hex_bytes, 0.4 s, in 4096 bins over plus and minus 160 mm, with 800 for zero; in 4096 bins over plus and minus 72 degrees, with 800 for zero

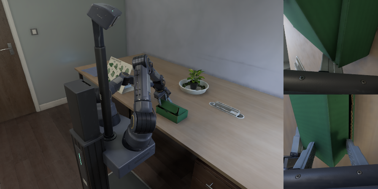R 169 737 1286, 23 95 21, -69 31 -65, 58. L 256 805 1360, 56 57 -60, -38 82 42, 0. Base. Camera 848, 0 46 89, 100 0 0

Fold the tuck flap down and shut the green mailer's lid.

80D8628A87D27F88007EB800800800800800800FD2800800800
